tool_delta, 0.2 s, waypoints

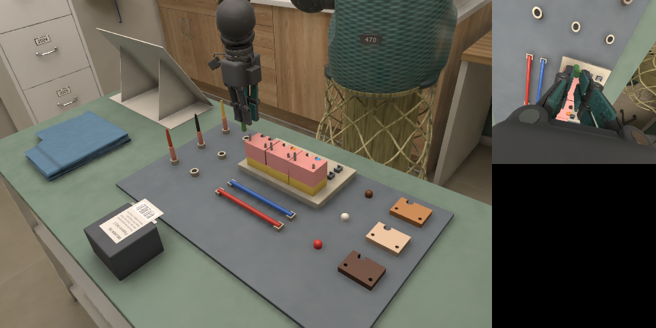R -44 451 842, 0 100 0, 70 0 72, 12. Base. Camera 618, -6 58 81, 100 10 0

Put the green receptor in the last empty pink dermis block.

R462512487499500500494
